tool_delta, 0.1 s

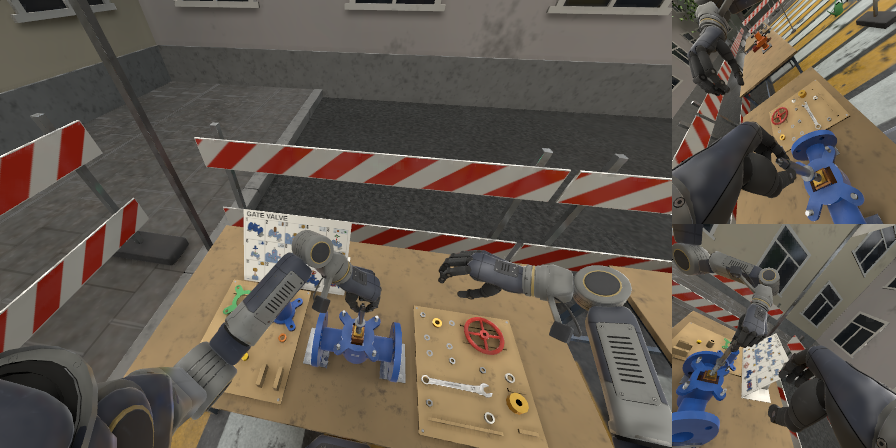R 270 517 320, -39 89 24, -75 -46 47, 40, tips 15 19 125, 21 74 126, 4 75 125, -12 75 122, -27 77 109. L 64 605 310, 0 100 0, -100 0 8, 1, tips 17 -36 124, 16 -59 125, 7 -45 63, -10 -43 56, -22 -41 51. Base. Camera 1640, 0 70 71, 100 0 0

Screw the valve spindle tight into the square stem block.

R501500500500500500499t500500500i500500500m500500500r500500500l500500500 L502500499500500500499t502468484i507532483m500500500r500500500l501501501 B500500500
